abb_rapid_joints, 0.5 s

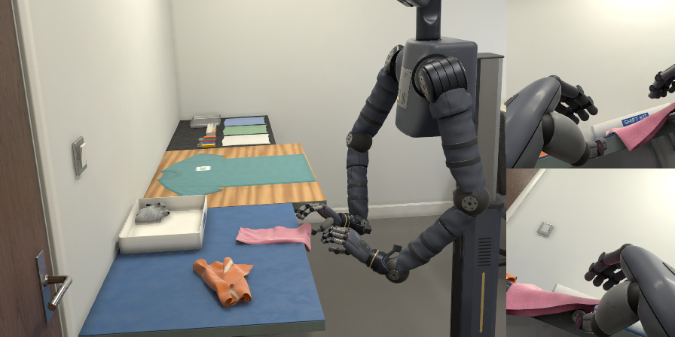R joints 26 23 -111 60 -94 -93 159, 423 -87 23, 86 43 -26, 29 0 96, 43, tips 15 17 124, 21 75 125, 4 76 125, -12 76 121, -28 78 109. L joints -16 8 -23 61 -3 68 14, 360 66 17, 80 -54 -25, -31 -2 -95, 32, tips 15 -23 124, 21 -70 125, 4 -70 125, -12 -71 121, -28 -73 109. Torso joints 823. Base. Camera 556 1844 748, 2 -97 -26, -100 0 -6
T_ROB_R: MoveAbsJ [26.2,23.2,-110.8,59.7,-93.8,-93.4,159.0], vmax, fine, tool0;
T_ROB_R: g_MoveTo 43.0;
T_ROB_R: Set_thumb [15.0,17.4,124.2];
T_ROB_R: Set_index [20.9,75.3,125.4];
T_ROB_R: Set_middle [4.2,75.6,125.4];
T_ROB_R: Set_ring [-12.4,76.3,121.4];
T_ROB_R: Set_little [-27.7,77.6,109.1];
T_ROB_L: MoveAbsJ [-16.1,7.7,-23.0,61.3,-2.5,68.4,13.6], vmax, fine, tool0;
T_ROB_L: g_MoveTo 32.1;
T_ROB_L: Set_thumb [14.9,-23.3,124.4];
T_ROB_L: Set_index [21.2,-70.4,125.1];
T_ROB_L: Set_middle [4.0,-70.4,125.2];
T_ROB_L: Set_ring [-12.4,-70.7,121.4];
T_ROB_L: Set_little [-27.6,-73.1,109.0];
Set_torso [822.7];
Set_base [0.0,0.0,0.0];

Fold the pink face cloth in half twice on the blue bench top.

T_ROB_R: MoveAbsJ [25.4,22.1,-110.7,57.3,-93.8,-93.9,160.2], vmax, fine, tool0;
T_ROB_R: g_MoveTo 27.1;
T_ROB_R: Set_thumb [15.1,24.8,124.3];
T_ROB_R: Set_index [20.9,65.5,125.4];
T_ROB_R: Set_middle [4.2,65.8,125.5];
T_ROB_R: Set_ring [-12.4,66.5,121.4];
T_ROB_R: Set_little [-27.8,67.2,109.1];
T_ROB_L: g_MoveTo 32.2;
T_ROB_L: Set_thumb [15.0,-23.0,124.5];
T_ROB_L: Set_little [-27.7,-73.5,109.2];
